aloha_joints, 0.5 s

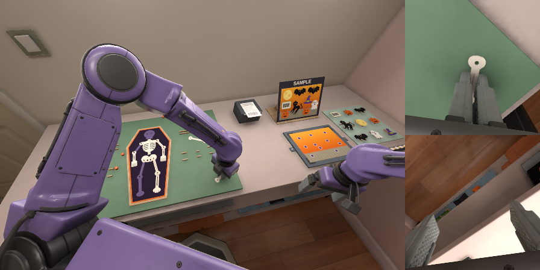R joints 162 24 -3 127 -25 -44 31, 399 -304 898, 0 0 -100, 0 100 0, 94. L joints 126 3 42 109 -43 -49 -125, 407 19 824, 0 0 -100, -53 -85 0, 9. Torso joints 698. Base. Head 16 50. Camera 124 22 1409, 61 18 -77, 28 -96 0
[2.207, 0.052, 0.732, 1.896, -0.753, -0.861, -2.185, 0.09, 2.822, 0.412, -0.044, 2.216, -0.435, -0.773, 0.545, 1.00, 0.698, 0.000, 0.000, 0.000, 0.286, 0.877]

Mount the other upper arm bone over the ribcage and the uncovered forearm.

[2.320, 0.188, 0.720, 1.994, -0.700, -0.920, -2.200, 0.00, 2.821, 0.411, -0.042, 2.215, -0.433, -0.774, 0.547, 1.00, 0.698, 0.000, 0.000, 0.000, 0.286, 0.877]
